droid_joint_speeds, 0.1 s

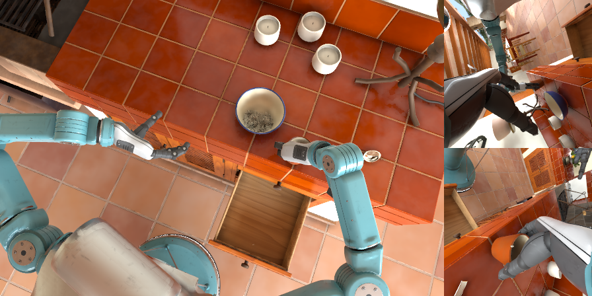R joints 115 55 -83 90 109 -75 -71, 598 -263 951, 39 -14 -91, -13 97 -21, 72, tips 16 -4 125, 21 84 125, 4 83 125. L joints 117 59 -75 129 104 -35 -67, 489 60 1082, 79 -45 -42, 50 87 0, 95, tips 15 8 124, 21 -102 126, 5 -102 126. Torso joints 156. Camera 305 -156 1857, 24 10 -97, 37 -93 -1

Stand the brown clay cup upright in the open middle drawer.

[0.07, 0.24, 0.14, 0.47, 0.15, -0.16, 0.05, 0.41, 0.000, 0.000, 0.000, 0.000, 0.000, 0.000, 0.000, 0.000, 0.000, 0.00, 0.00, 0.00, 0.00, -0.01, 0.00, 0.01, 0.01, 0.000, 0.000, 0.000, 0.000, 0.000, 0.000, 0.000, 0.000, 0.000, 0.000]
